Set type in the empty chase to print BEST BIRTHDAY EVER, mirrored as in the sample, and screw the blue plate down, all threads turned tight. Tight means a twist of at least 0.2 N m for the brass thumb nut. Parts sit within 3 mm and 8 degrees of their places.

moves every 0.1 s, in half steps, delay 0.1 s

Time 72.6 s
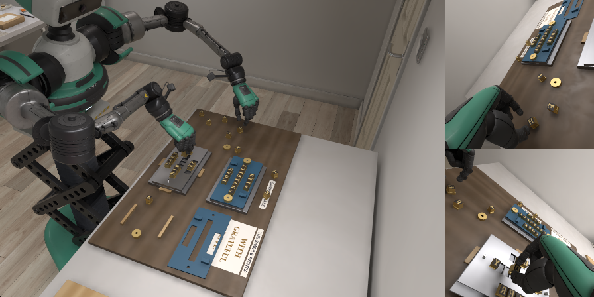C540 R480691477500600500592500460002t515535624i516560625m507545563r490542556l478542551e425628408 L529694525500600500443500582011t515471624i515435626m506457574r490460566l478461560e462628608

hold
R501502502 L498502501
R501506502 L497506499
R499508503499498498500 L496510498500498500500
R498508501 L496510498
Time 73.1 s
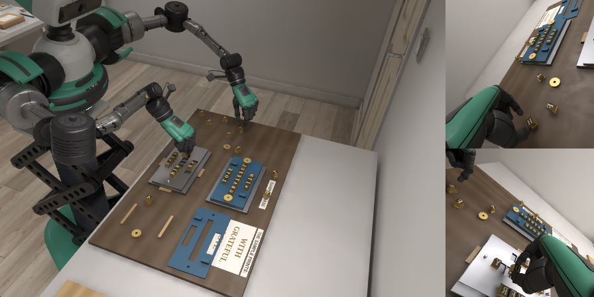C540 R480692477500600500592500461002t515535624i516560625m507545563r490542556l478542551e425628409 L528695525501600500443500582011t515471624i515435626m506457574r490460566l478461560e462628608

R498508501 L495510499500498500500
R500506500 L495510499499498498500
R500506500 L497510499
R500508500 L499510498
R500510500 L499512498
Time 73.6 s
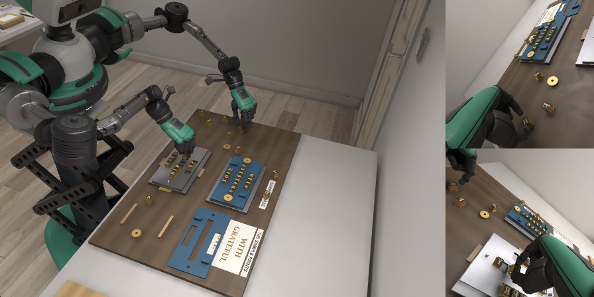C540 R480694477501600500592499461002t515535624i516560625m507545563r490542556l478542551e426629409 L527698524501600500442501581011t515471624i515435626m506457574r490460566l478461560e461629608

R500508500 L500512500
R498508501 L500510500
R498508501 L500508500
R500510500 L500506500
R500508500
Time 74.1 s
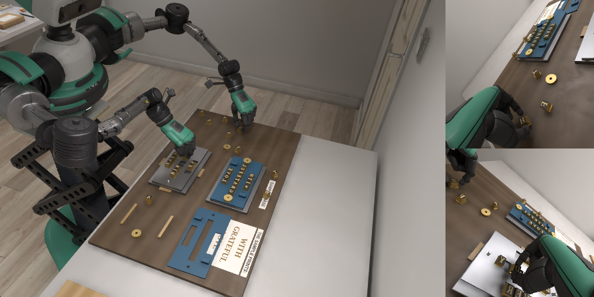C540 R480697477500600500592500461002t515535624i516560625m507545563r490542556l478542551e426630409 L527701524501600500442501582011t515471624i515435626m506457574r490460566l478461560e462630607

hold
hold
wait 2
Rt501505498i501494498 Lt500497501i501506500
Rt500501500i500499500 L498500501
Rt500499500i500501500 Lt500496500i501506500
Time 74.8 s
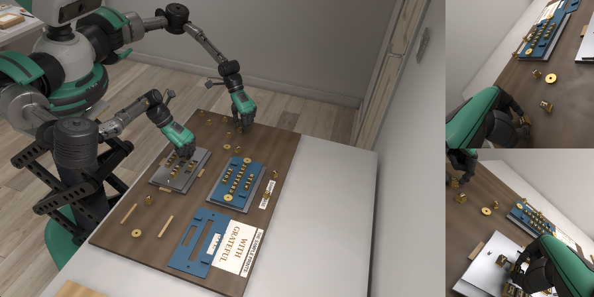C540 R480698477500600500592499461003t515534624i516560625m507545563r490542556l478542551e426631409 L527701524501600500442501581008t515470624i516437626m506457574r490460566l478461560e462630607

Rt500499500i500502500 Lt500495500i500506500
Rt500498500i500502500 Lt500494500i500501500
Rt500497500i499503500 Lt500496499i500504499
Rt500497500i499503500 Lt500492497i501508496m500500498r500500498l500500498
Rt500497500i500502500m500501503r500499502l500499501 Lt501489496i502513495m500500497r500500497l501500497
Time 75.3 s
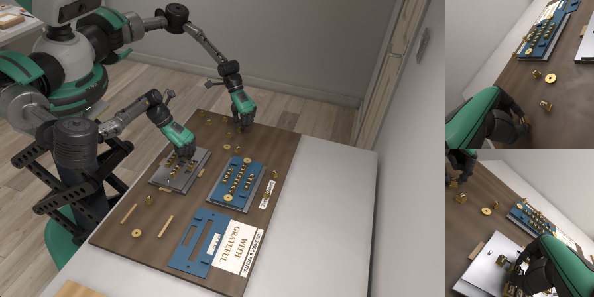C540 R480698477500600500592499461008t515531624i515564626m507545563r490542556l478542551e426631409 L527701524501600500442501581004t515467625i516441626m506457574r490460566l478461560e462630608

Ri500501500m500500505r500498506l501498505 Lm500500497
Rm500499505r500500505l500498504 Lt501488496m500500497r500500497l501499497
R499490498t500499500m500498507r500499504l501499506 L500498500m500500497r500500497
R500474500m500499506r500500502 Lm500500497l501500498
R507464496498496501500m500500505r500500502l501499504e498476497 L500484500m500500497r500500497l500500498
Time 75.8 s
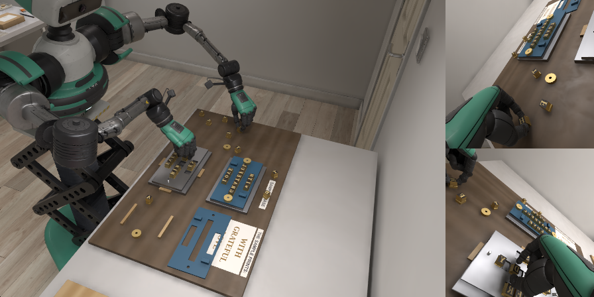C540 R480696477500600500592500461010t515529624i515565626m507543570r490541562l478540557e426631409 L527701524501600500442501581003t515467624i516442625m506456569r490460561l479460555e462630608

R519468489497490502500r500500502l500500502 L500460500
R542480477492478502500r500500502l500500501 L494444494500498500500m500500497r500499497l500500498
R570492461488464503500r500500502 L484440484501494502500
R594498447483452503500r500500502e490484492 L470454469503488501500m500500497r500499498l500499498e501480502
R611498437480442502500e496484498 L451478448500482500500e507484491
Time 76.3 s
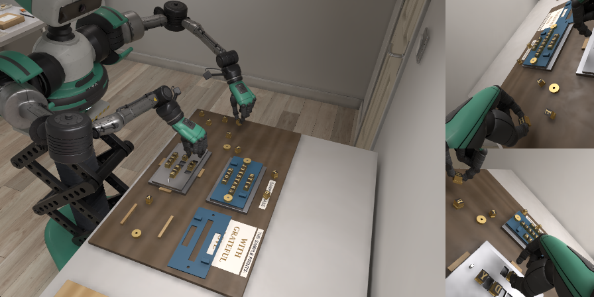C540 R491691471499600492598500481011t515528624i515565626m507544574r490540565l479539559e424626407 L525690522501600500439501580003t515467624i516442625m506456566r490459558l479460553e461628609

R621498433479436501500e502492503 L430494428500476500500
R620500432479436496500e512500512 L411500413501472502500m500499498r499499499l500499499
R618500433480438493500e516506519 L405500405500468500500
R615498435481440491500e523516528 L407498406500468500500
R608498439482442490500e525526534 L409498409500468500500t502488497r500498499
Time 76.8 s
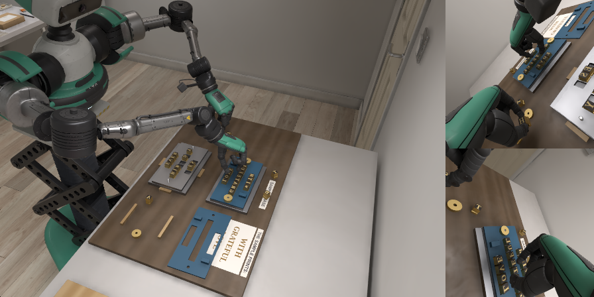C540 R522691453508596475593501536011t515528624i515565626m507544574r490540566l479539559e426625410 L504689501501600501422500563003t515467624i516442625m506455563r490458556l478459551e467625602

R595500444484448489500 L409500409498470501500
R584502450487456487500 L413500412498470501500
R562514463491466489500 L420498420500472500500e535500382
R538524478494478494500 L430502432501476502500e523500393
R517518493 L451512452500484500500e512508421
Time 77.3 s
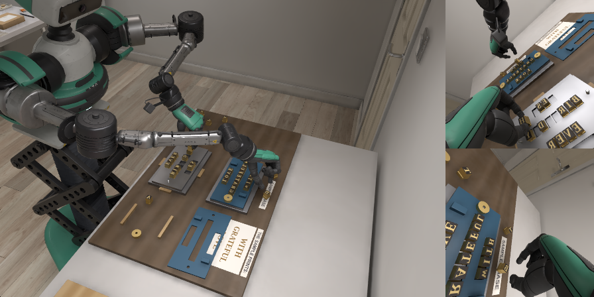C540 R544693440527592471572501569011t515528624i515565626m507544574r490540566l479539559e433634421 L482688478501600500409500540004t515467624i516442625m507455563r490457556l478458551e479626574

R504508500499498498500 L470522473500490500500e505514450
L488516488
hold
hold
hold
hold
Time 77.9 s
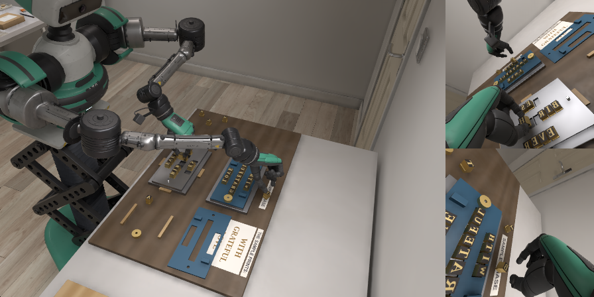C540 R546694439528591471570501571011t515528624i515565626m507544574r490540566l479539559e435636425 L476692473500600500406500534004t515467624i516442625m507455563r490457556l478458551e481628562

R498504501 L501502502
R497510502 L503506501
R497512502 L503510501
R497510502 L502508499
R497510502 L500506500
R497512502 L500506500
